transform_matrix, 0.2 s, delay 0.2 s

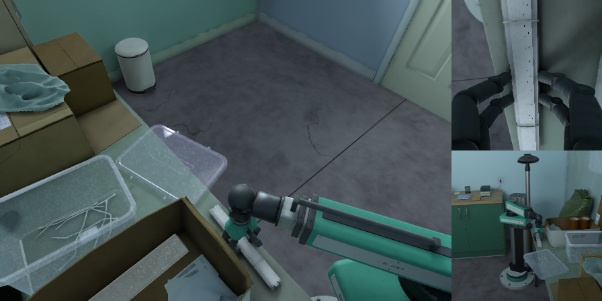R 302 427 16, -5 -2 -100, -40 91 0, 33, tips 18 -27 146, 18 22 146, -18 24 146, -18 -26 146. Camera -62 550 931, 62 -13 -77, -20 -98 0
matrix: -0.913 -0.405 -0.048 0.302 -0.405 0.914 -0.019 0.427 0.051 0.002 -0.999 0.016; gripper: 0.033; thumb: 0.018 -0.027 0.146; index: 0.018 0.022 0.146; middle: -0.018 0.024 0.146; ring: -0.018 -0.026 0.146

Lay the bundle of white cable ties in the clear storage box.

matrix: -0.913 -0.405 -0.049 0.302 -0.404 0.914 -0.019 0.427 0.053 0.002 -0.999 0.050; gripper: 0.018; thumb: 0.018 -0.005 0.138; index: 0.018 -0.010 0.131; middle: -0.018 -0.008 0.132; ring: -0.018 0.009 0.131
